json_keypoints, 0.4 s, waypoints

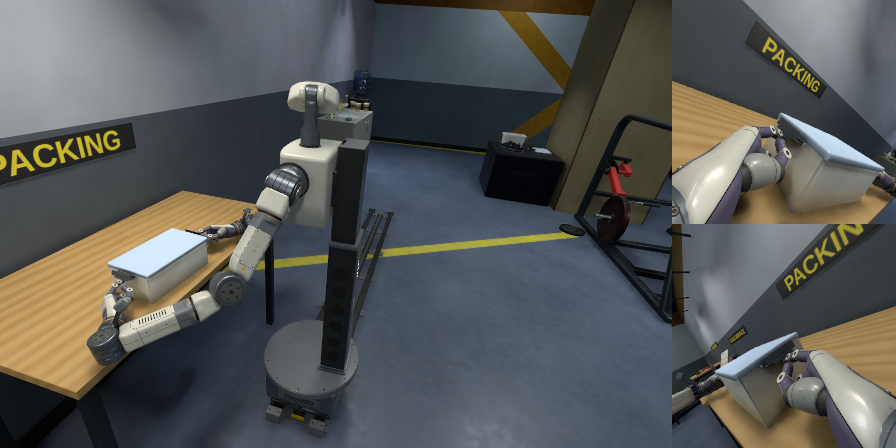R 422 109 53, -9 96 -28, 94 17 29, 0, tips 32 78 94, 28 110 121, 6 41 64, -10 37 59, -22 37 54. L 462 460 55, -4 -96 -27, -95 12 -28, 0, tips 33 -78 94, 29 -110 121, 5 -40 64, -10 -38 59, -22 -38 54. Base. Camera -284 1180 767, 16 -88 -44, -97 -22 7
{"right": {"points": [433.2, -6.0, 86.7, 412.7, 107.0, 50.5, 431.5, 110.5, 56.3], "thumb": [32.3, 78.4, 94.1], "index": [28.4, 109.8, 121.3], "middle": [5.5, 40.7, 63.8], "ring": [-10.1, 37.3, 59.0], "little": [-22.1, 37.2, 54.4]}, "left": {"points": [466.7, 574.9, 88.1, 452.1, 460.9, 52.4, 471.1, 458.4, 58.0], "thumb": [33.1, -78.3, 94.1], "index": [28.8, -109.9, 121.3], "middle": [5.4, -40.1, 63.7], "ring": [-10.1, -37.8, 58.7], "little": [-22.3, -37.5, 54.3]}, "base": [0.0, 0.0, 0.000]}

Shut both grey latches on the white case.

{"right": {"points": [432.7, 4.8, 106.0, 412.7, 118.8, 72.6, 431.5, 122.1, 78.8], "thumb": [32.2, 78.4, 94.1], "index": [30.9, 111.7, 121.2], "middle": [5.5, 40.7, 63.7], "ring": [-10.2, 37.5, 58.6], "little": [-21.9, 37.0, 54.2]}, "left": {"points": [463.7, 566.1, 106.8, 449.6, 451.0, 74.3, 468.5, 448.7, 80.4], "thumb": [33.1, -78.2, 94.1], "index": [30.8, -110.7, 121.0], "middle": [5.5, -40.1, 64.3], "ring": [-10.2, -37.8, 58.7], "little": [-22.1, -37.5, 54.2]}}
